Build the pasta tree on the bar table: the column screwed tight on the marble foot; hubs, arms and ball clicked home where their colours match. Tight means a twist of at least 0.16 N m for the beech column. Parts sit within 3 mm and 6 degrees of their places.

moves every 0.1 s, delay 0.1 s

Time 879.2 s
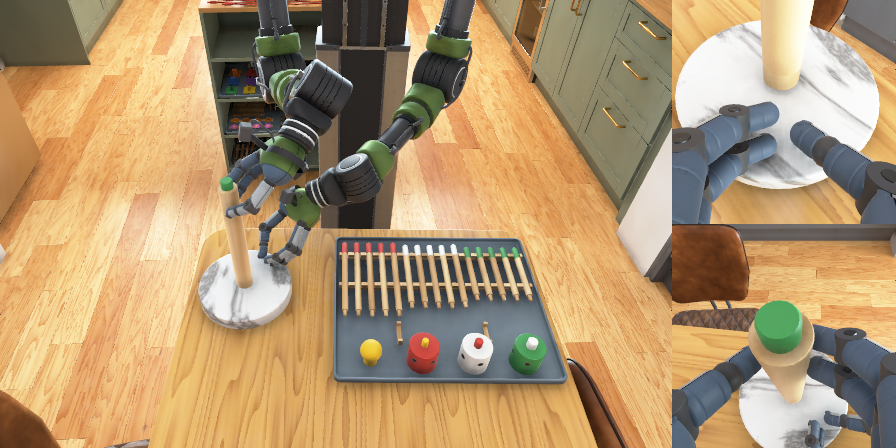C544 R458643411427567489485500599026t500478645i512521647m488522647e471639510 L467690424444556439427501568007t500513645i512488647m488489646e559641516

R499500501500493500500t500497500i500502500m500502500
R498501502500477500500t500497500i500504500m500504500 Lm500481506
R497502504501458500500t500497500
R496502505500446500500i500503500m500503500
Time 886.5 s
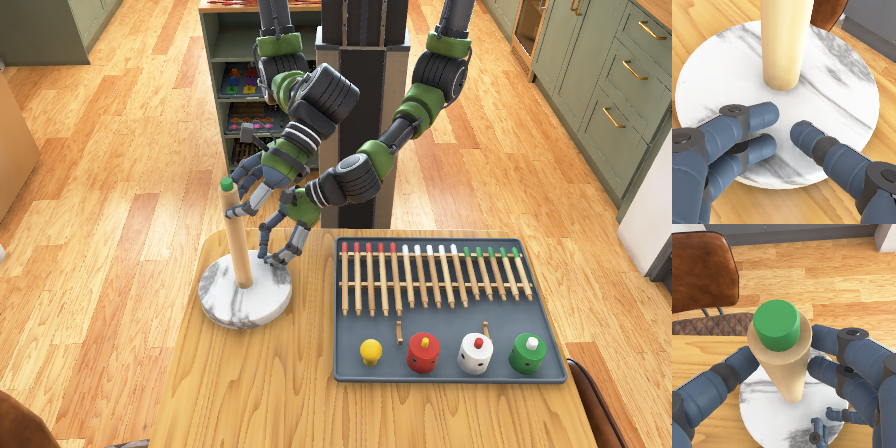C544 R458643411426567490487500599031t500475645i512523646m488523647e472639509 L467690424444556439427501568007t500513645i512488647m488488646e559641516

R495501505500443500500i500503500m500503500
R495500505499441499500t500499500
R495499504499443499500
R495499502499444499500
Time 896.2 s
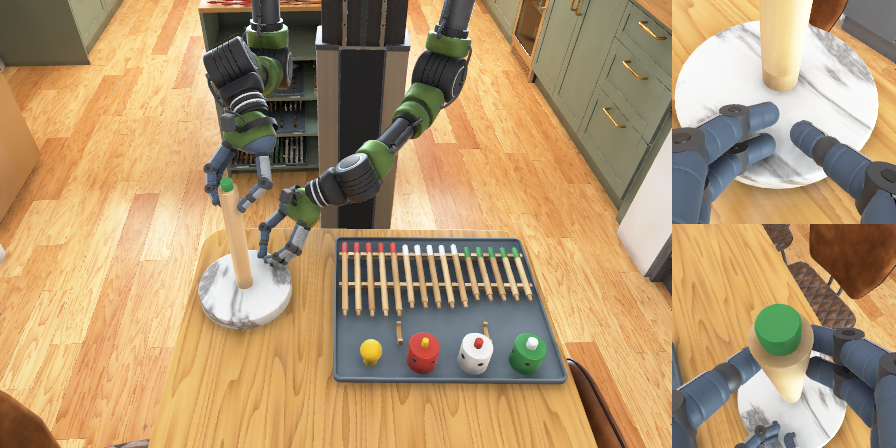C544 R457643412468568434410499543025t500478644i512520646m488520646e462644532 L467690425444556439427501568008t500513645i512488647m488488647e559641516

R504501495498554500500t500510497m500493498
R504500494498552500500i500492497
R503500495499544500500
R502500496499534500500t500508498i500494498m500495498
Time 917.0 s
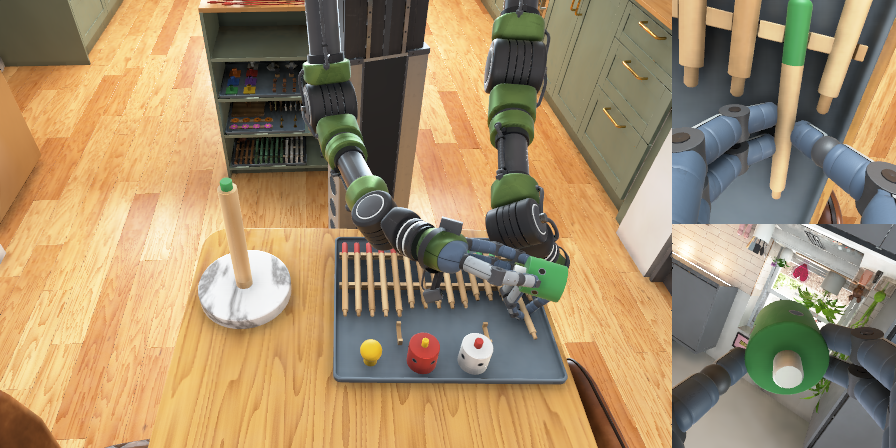C544 R567637367594507468525552582043t500471644i512530646m488530646e498641483 L590697397501600500599499512006t500512644i512489646m488489646e585616477

L501476502500500503500t500473484m500523489
L498463499500502511500
L496456497500505520500
L493453493498510532500
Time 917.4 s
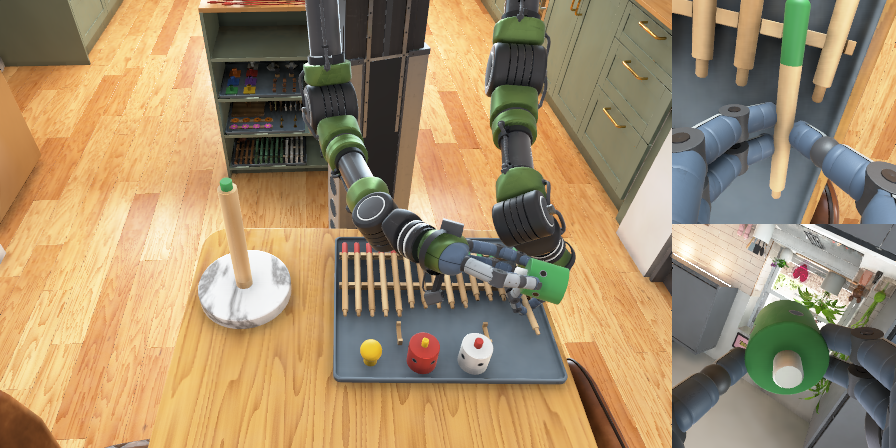C544 R567637366594507468524552582043t500471644i512530646m488530646e498641483 L590691397497600500599503512005t500511644i512489646m488488646e586619480

L492451489495516540500
L490450488489521545500
L490449488482525545500
L489448490475525543500
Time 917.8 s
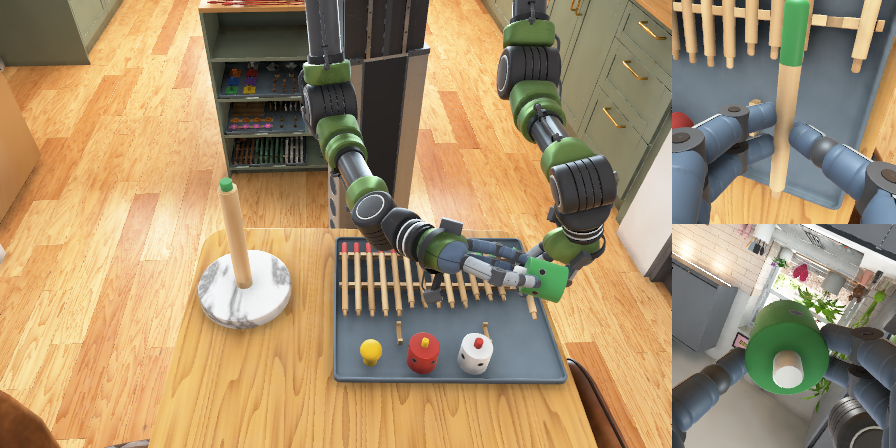C544 R567637367594507468524552582043t500471644i512530646m488530646e498641483 L586676394458591500591542496005t500511644i512489646m488488646e595621481

L489447491470524539500
L490451491471519532500
L491457489474514525500t500474485i500523488m500524488
L493470489482508516500
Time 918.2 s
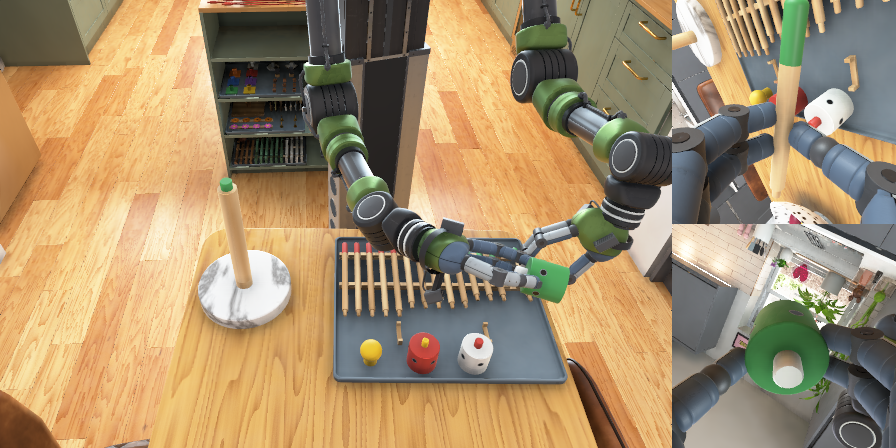C544 R567637367594507468524552582043t500471644i512530646m488530646e498641483 L581659390422562495559569458005t500511644i512488646m488488646e603624486

L495481491490504509500
hold
L498495498
L499498500499500501500
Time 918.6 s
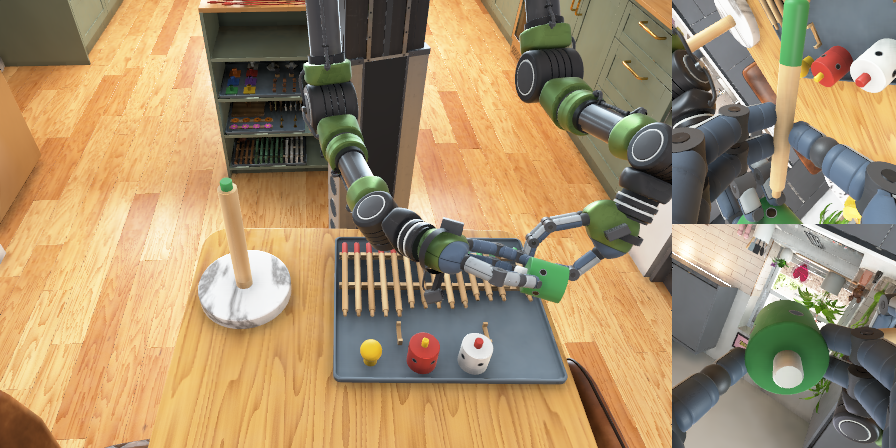C544 R567637366594507468524552582043t500471644i512530646m488530646e498641483 L579650386414550492545569443005t500511644i512489646m488488646e606624486

R500498502
hold
hold
L500498500499499501500
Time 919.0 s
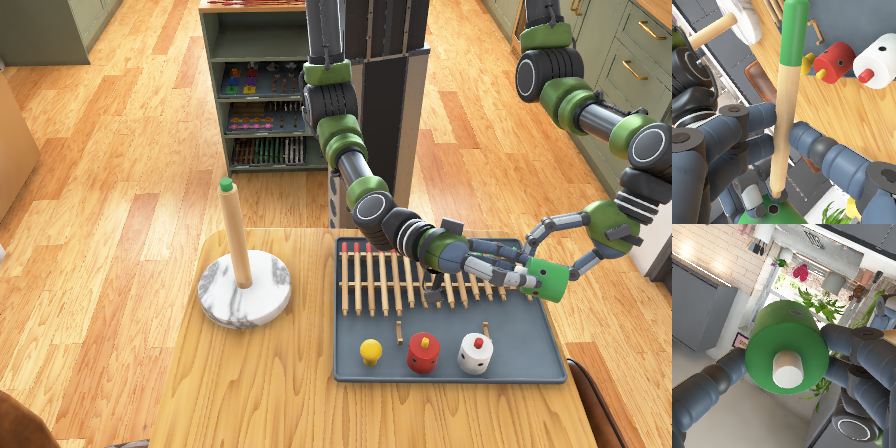C544 R567637367594507468524552582043t500471644i512530646m488530646e498641483 L579650386413549492544569443005t500511644i512489646m488488646e606624486

L500496498499498502500
L499494496t500475486m500524487
L497493494499499501500
L496492491
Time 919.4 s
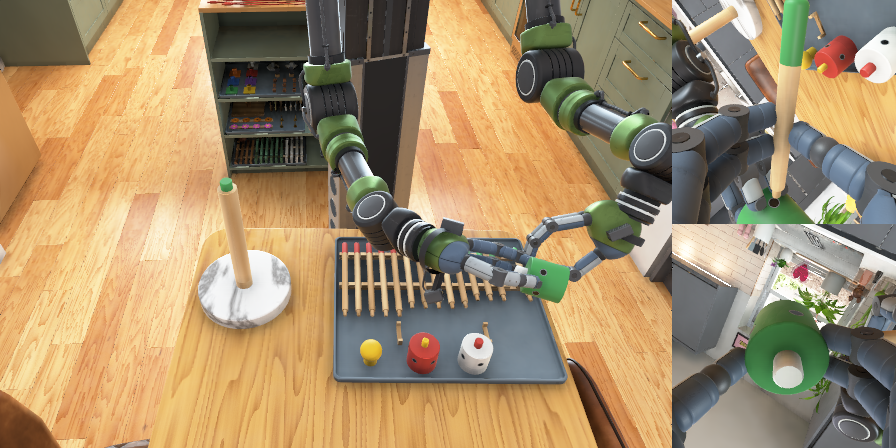C544 R567637366594507468524552582043t500471644i512530646m488530646e498641483 L579649385413547490544569443005t500511644i512489646m488488646e606624486

R500499502t500528491m500473491 L496492490
R501501504 L496492489
R502502507 L496493490
R502503508 L497493492
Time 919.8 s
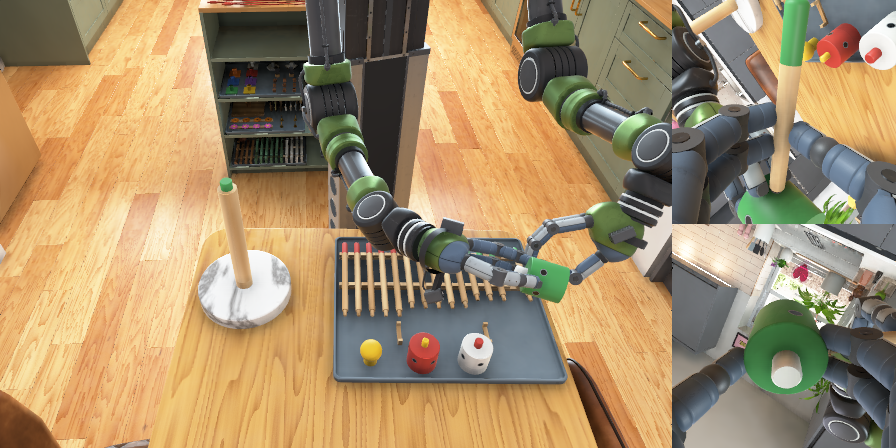C544 R567637367594507467525552582043t500470645i512529646m488529646e498641484 L578647381412547490544569443005t500511644i512489646m488488646e606621483

R503503509t500531489i500476492m500476492
Ri500479493m500479493 L499494496
hold
Rt500535488i500482494m500482494
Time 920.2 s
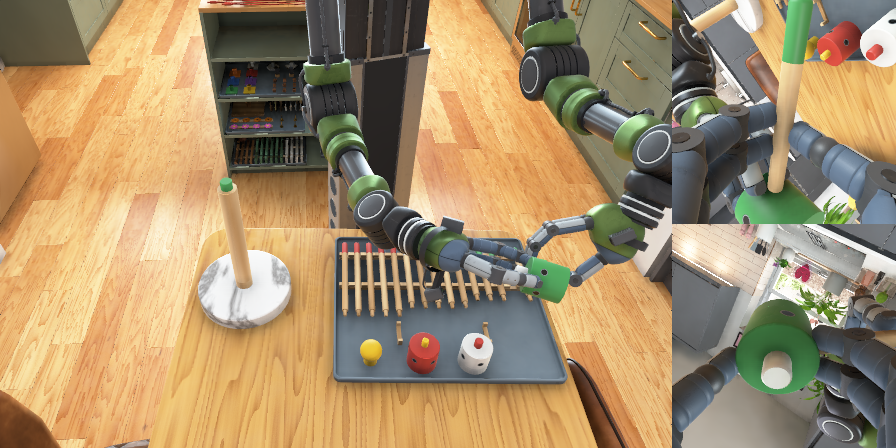C544 R567637367594506466526552581043t500465645i512525645m488524646e498641485 L577647381413548490544569443005t500511644i512489646m488488646e605620481

R502502505
R501500502 L500497500
R499498499 L501499504
R499498498 L502501506
R499497498 L502502506
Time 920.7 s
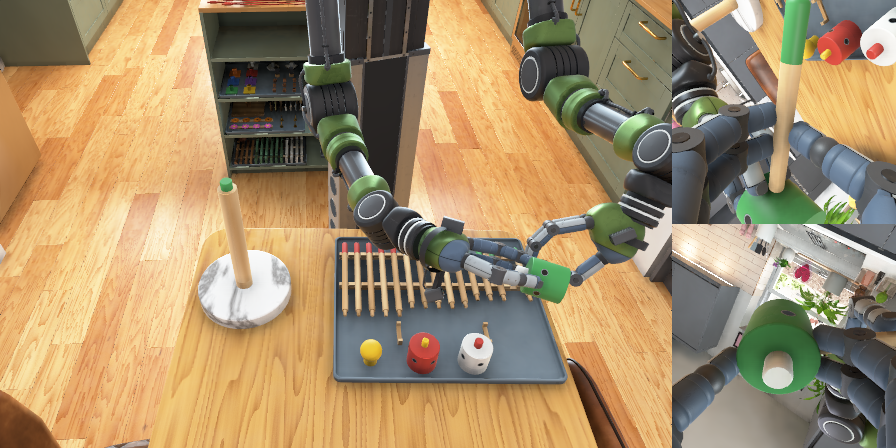C544 R567637367594506467525552581043t500466645i512526646m488525646e498641484 L577646381412547490544569443005t500511644i512489646m488488646e605621482

Rt500533488i500477492m500478492
Rt500530489i500474491m500475491
hold
hold
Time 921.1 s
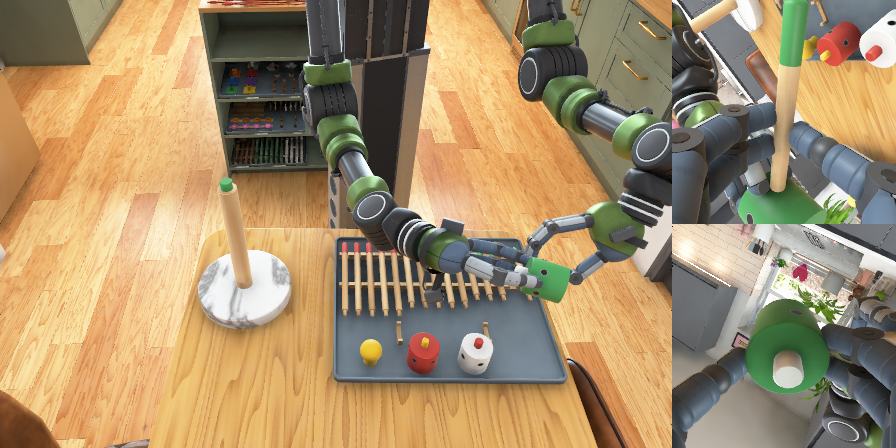C544 R567637367594507468524552582042t500471645i512531646m488530646e498641483 L578647381412547489544569443005t500511644i512489646m488489646e605621483

R499498501 L500500502t500487494i500513494m500513494
L500499502t500501500i500501500m500501500
L501499502t500501500i500499500m500499500
R500498502 L502498502t500502500i500497500m500497500
L506496502
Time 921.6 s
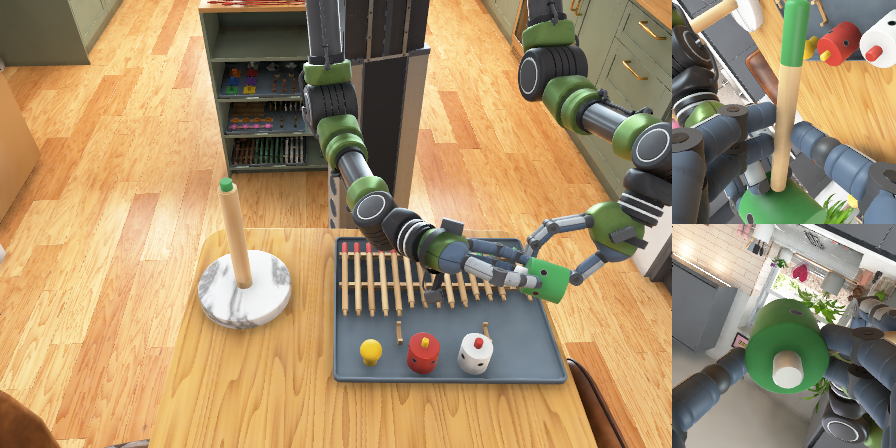C544 R567637367594507468524552582042t500471645i512530646m488530646e498641483 L578647381412547489544569443009t500513644i512487647m488487646e605621482

L510494502t500501500
L513492503500500499500
R500499501 L514493506501500498500t500503501
L519496516504501495500t500499500i500502499m500502499
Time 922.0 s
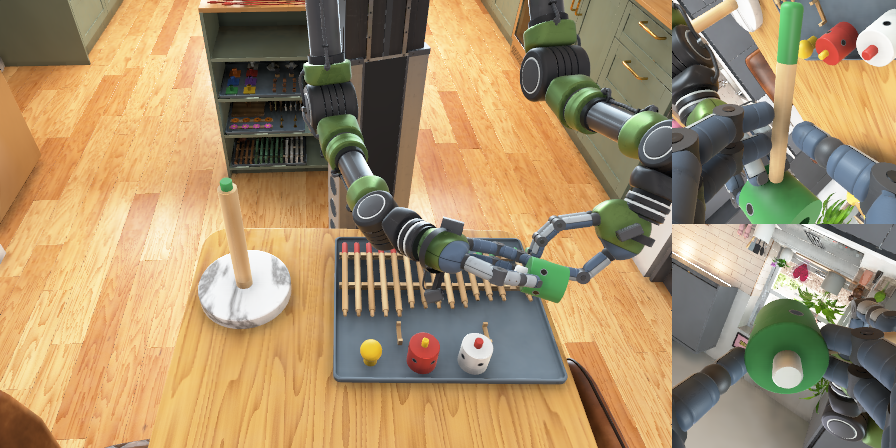C544 R567637367594507468524552582042t500471645i512530646m488530646e498641484 L580645382413547489544569443012t500514644i512485646m488485646e607621482

R500499501499500500500 L525501529508501491500t500502501i500499500m500499500
R500499502496500501500 L527511545515500485500t500498500i500502500m500502500
R501499502491499503500 L523522557520497479500t500494498i500505499m500505499
R501500502481498507500 L512536561524493475500t500491497i500507498m500507498
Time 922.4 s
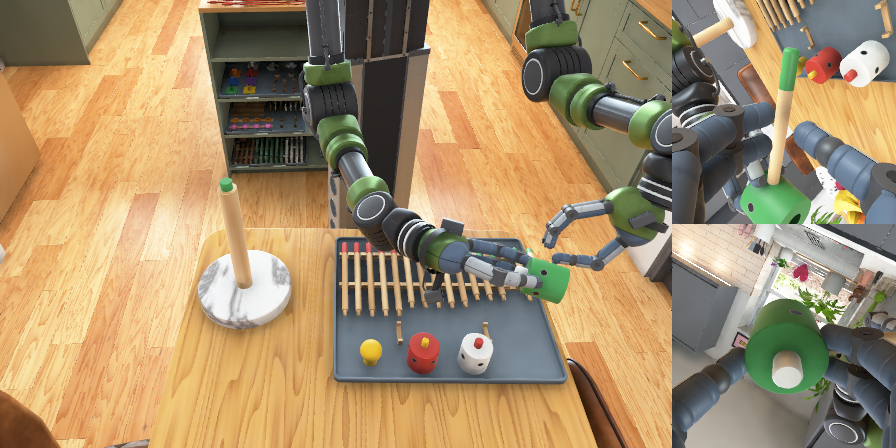C544 R567637366594506468524553581042t500471645i512530646m488530646e498641483 L588646389417556494550569448012t500515645i512486646m488486646e608623485

R500500502471498510500 L501547559525488472500t500502501i500498501m500498501
R499499501462497513500 L489558552523483470500
R498498499457497514500 L482565546519480468500
R498498499455497515500 L477567540512481467500t500503501
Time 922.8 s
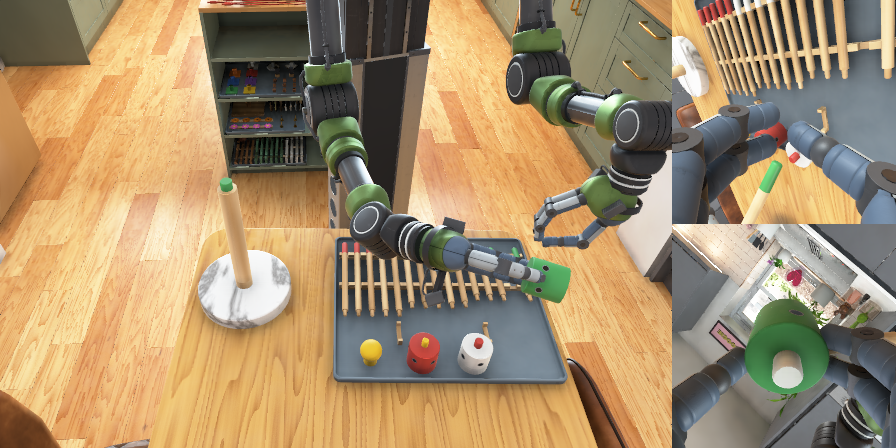C544 R568637367594507468516575564042t500471645i512530646m488530646e498640480 L591660408437578503574561473008t500513645i512487646m488487646e602630494

R498498500454497515500 L477564535507483468500
R499498501454497514500 L481552527502488473500
R500498501457497513500 L487537520500492480500
R500498501465497511500 L493521512499496488500
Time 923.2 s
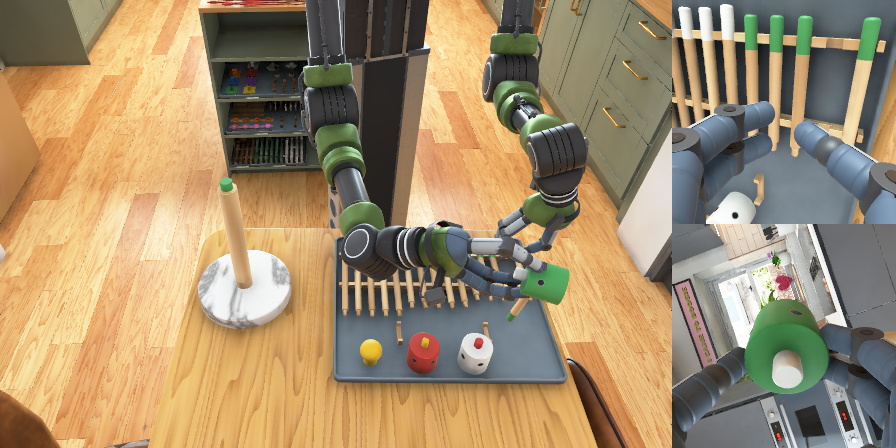C544 R567637366594507467499598518042t500471645i512530646m488530646e498637472 L584682420468595502595532496013t500515645i512485647m488485647e593636505

R501499502474498508500
R500499502485498505500
hold
hold
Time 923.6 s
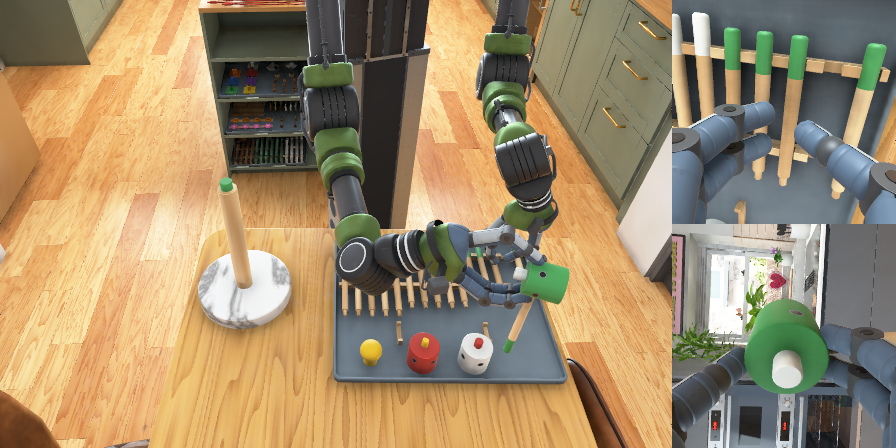C544 R567637366594506467488598484042t500471645i512530646m488530646e498634466 L583687422478598501598522499013t500516645i512485647m488485647e591637508

hold
hold
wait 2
R502498501
hold
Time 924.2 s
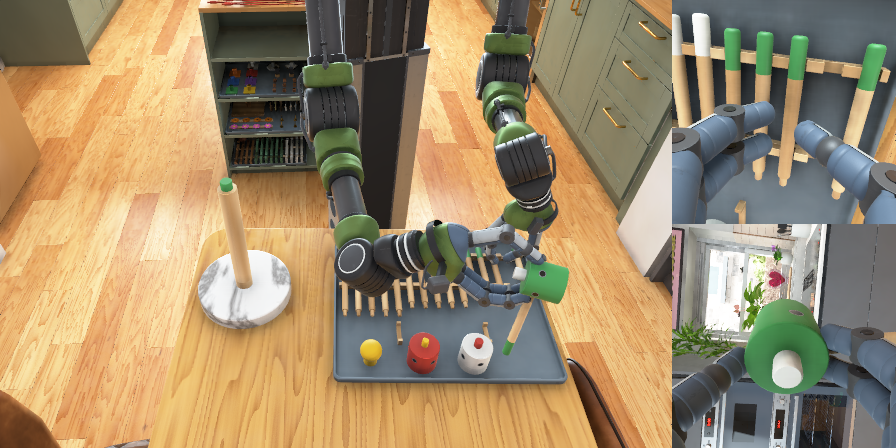C544 R567637366594506468487598482042t500471645i512530646m488530646e498633465 L583687422478597501597522499013t500516645i512485647m488485647e591637508

hold
hold
R500499502
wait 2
L500507501
L499515500
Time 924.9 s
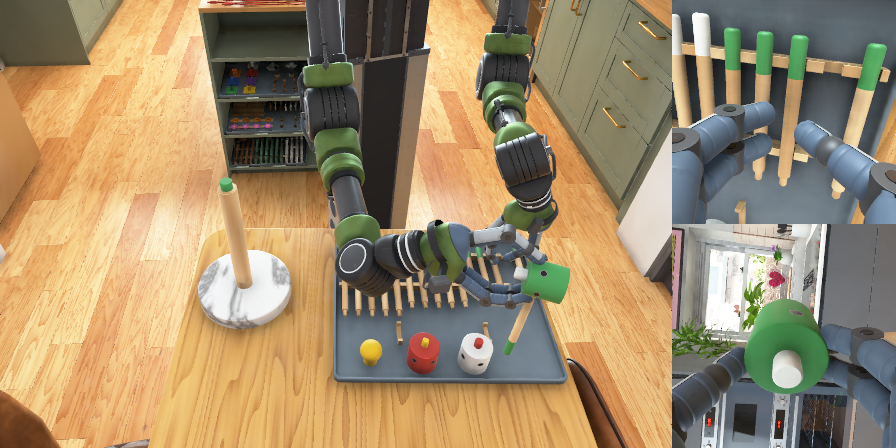C544 R567637366594506468488598482042t500471645i512530646m488530646e498633465 L583687422478597501597522499013t500516645i512485647m488485647e591637508

L499522501
L499523501
L500520501499500501500
L500516501t500496500i500505500m500504500
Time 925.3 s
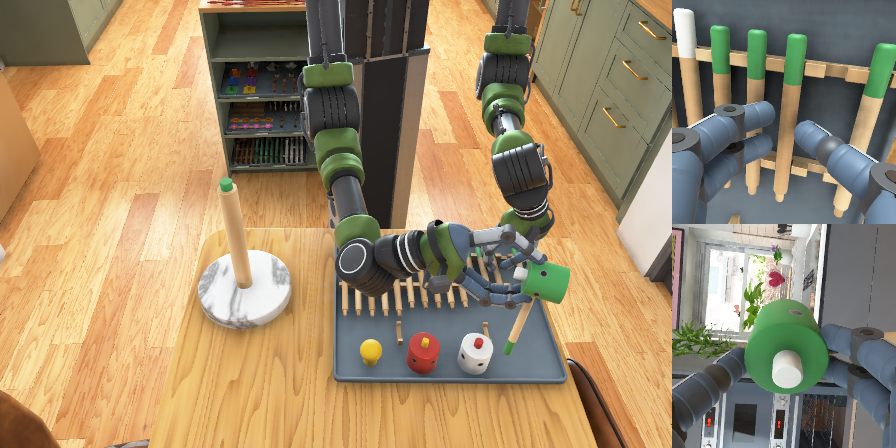C544 R567637366594506468487598482042t500471645i512530646m488530646e498633465 L582693422478597501597522499013t500516645i512485647m488485647e590637508

L501511502t500495500m500505500
L500509502i500499500m500499500
Lt500491496i500509496m500508496
L499507502t500482490i500518492m500518492
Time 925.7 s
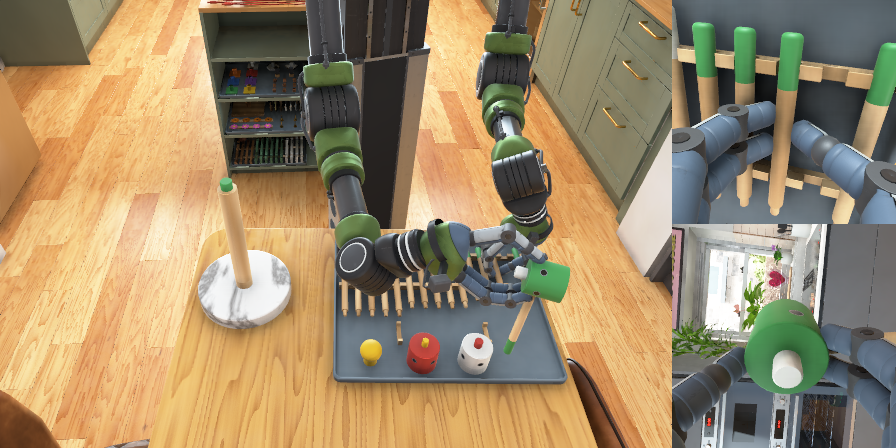C544 R567637367594506468487598482042t500471645i512530646m488530646e498633465 L583696422477597499597523499008t500512645i512487647m488487647e591637508

L498504502t500474483i500525488m500524488
L498498502
L499488501t500475485i500523489m500523489
L499475499500501502500
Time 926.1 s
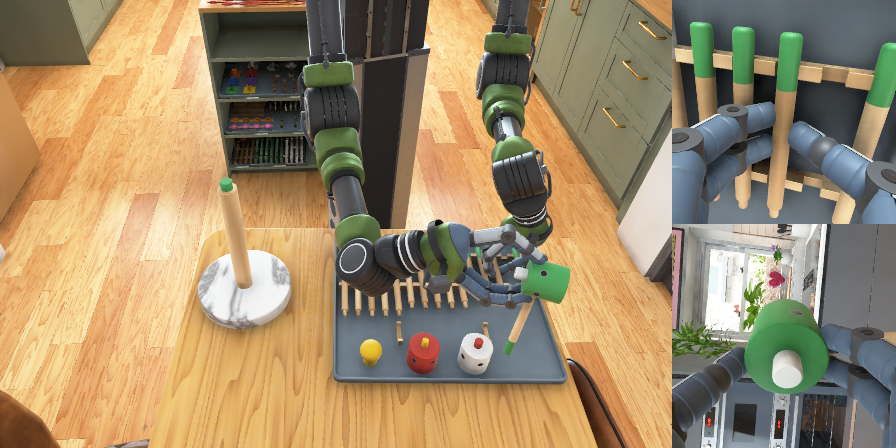C544 R568637366594506468487598482042t500471645i512530646m488530646e498633465 L583697422477597500597523499005t500510643i512488646m488488646e591637508

L499460490499504509500
L499450481498508517500
L500444466494515528500
L501441455490520536500
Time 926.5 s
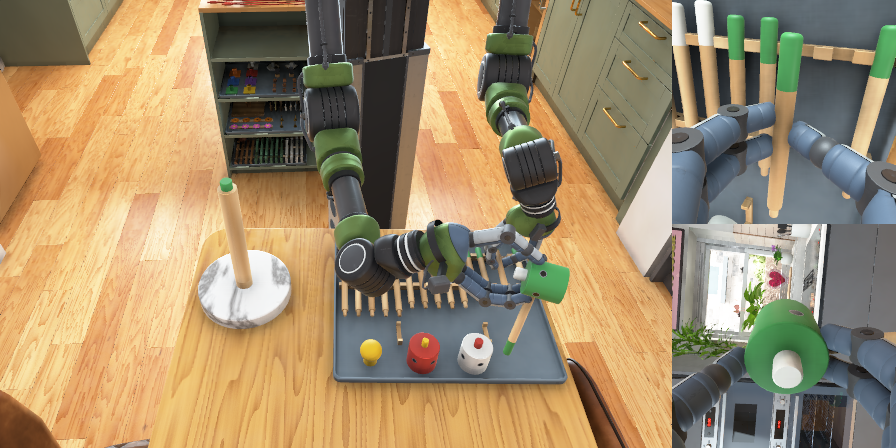C544 R567637366594506468488598482042t500471645i512530646m488530646e498633466 L582686419469595500595531495005t500510643i512488646m488488646e592636506

L503439448484524540500
L503438446479524540500
L503441451476520535500
L502447457478515529500
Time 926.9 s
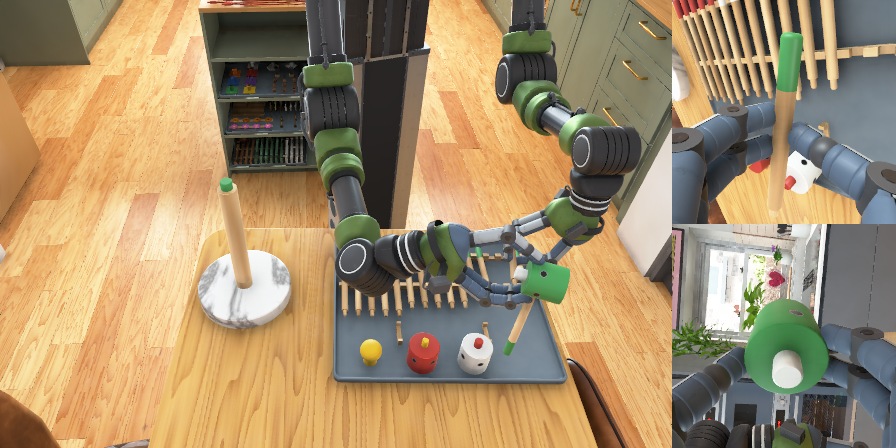C544 R567637366594506468487598482042t500471645i512530646m488530646e498633465 L581667403433574501570564468005t500510643i512488646m488488646e600630493

L500461469484509519500
L498475479490504511500
L498488489495501505500
hold
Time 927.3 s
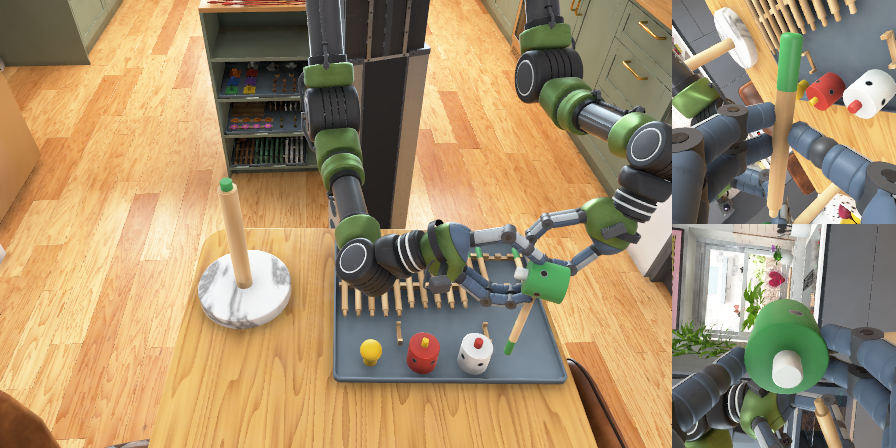C544 R568637366594506468487598482042t500471645i512530646m488530646e498633466 L581652390416554499546570446005t500510643i512488646m488488646e605624486

hold
hold
hold
L499498500
L498496497
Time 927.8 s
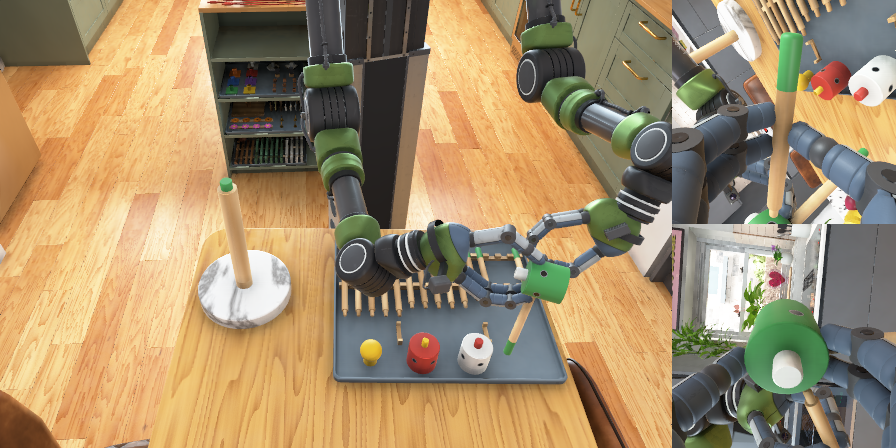C544 R567637366594506468487598482042t500471645i512530646m488530646e498633466 L580651389415553498545570445005t500510643i512488646m488488646e606623485

L497494494
L497494492
L497493491
R500499502 L497493490
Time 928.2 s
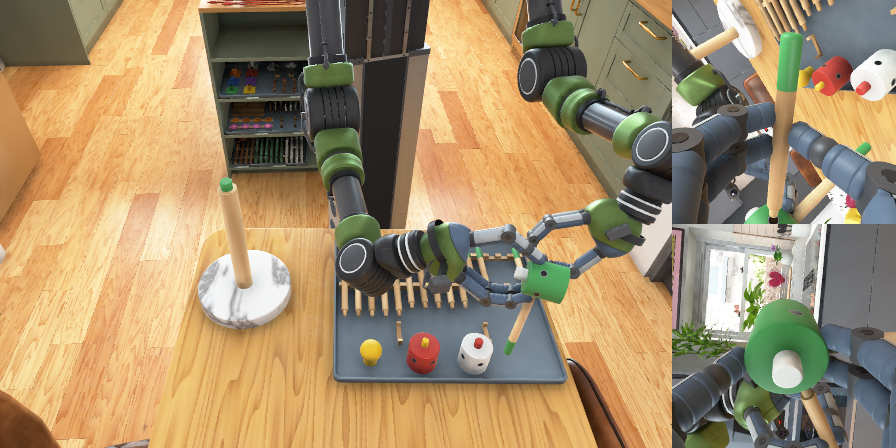C544 R567637366594506468487598482042t500471645i512530646m488530646e498633466 L579650387415553498545570445005t500510643i512488646m488488646e606622483

R501500505 L497492490
R502502507 L497493491
R502502508 L497493493t500476486i500524488
R503503509
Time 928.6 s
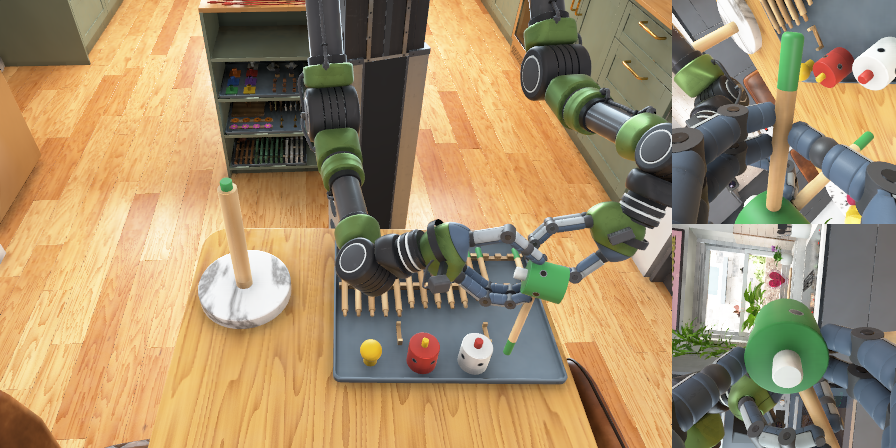C544 R567637367594506467487598482042t500471645i512530646m488529646e498634466 L579648384415553498545570445005t500510643i512488646m488488646e605619480

hold
L498496497499499501500
hold
L499497499
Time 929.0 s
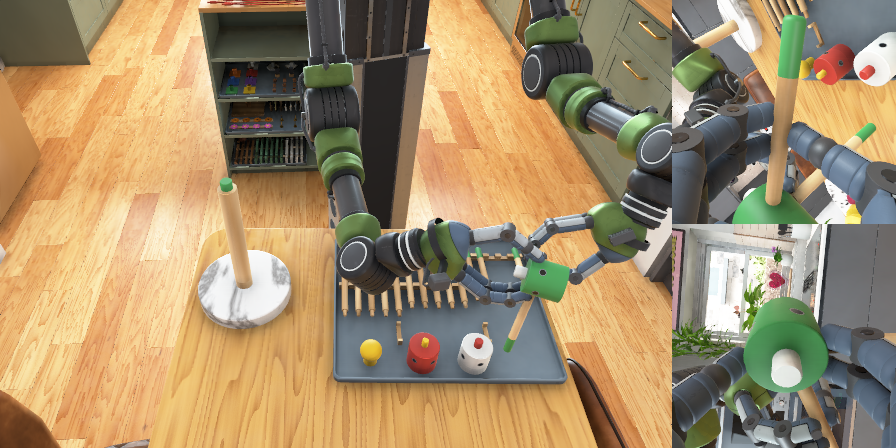C544 R568637368594506467487598482042t500470645i512530646m488529646e498634467 L578647383415553498545570445005t500509643i512488646m488487646e605618479

R501500502 L500499502t500477488m500524488
R500498498 L501500506
R499497497 L502501507
R499496497500500500500 L502502507
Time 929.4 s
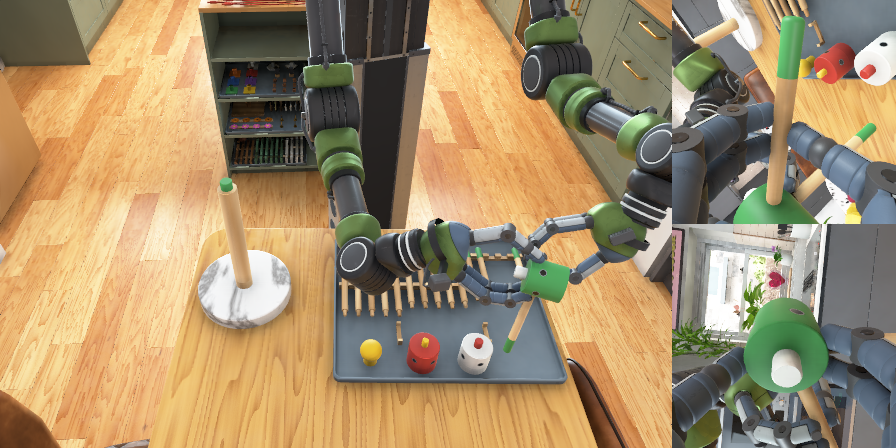C544 R568637367594506467487598482042t500471645i512530646m488529646e498634467 L578647383415552497545570445005t500510643i512488646m488487646e605619480

L502503507
hold
hold
hold
